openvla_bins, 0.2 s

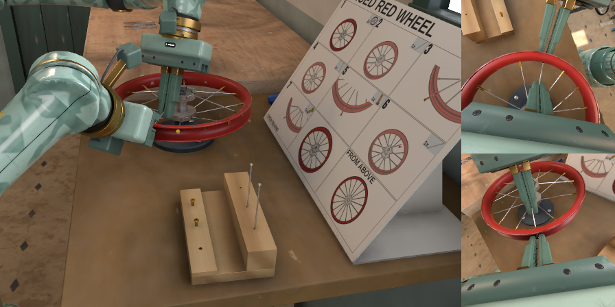R -135 -28 711, 25 19 95, 94 20 -29, 5. L -108 -71 770, -17 98 11, -94 -20 28, 0. Base. Camera 406, 3 -86 -50

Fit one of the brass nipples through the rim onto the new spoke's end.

127 130 126 128 128 128 1 128 128 128 128 128 128 0 128 128 128
